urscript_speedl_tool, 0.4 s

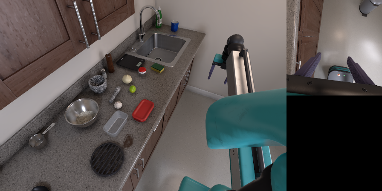R 457 699 764, 0 100 5, 89 2 -45, 88. Camera 875, -1 74 67, 100 2 0

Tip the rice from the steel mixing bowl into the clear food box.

speedl(in_tool([-0.125, -0.194, 0.004, 0.18, 0.19, 0.15]), a=5)
rq_move(144)
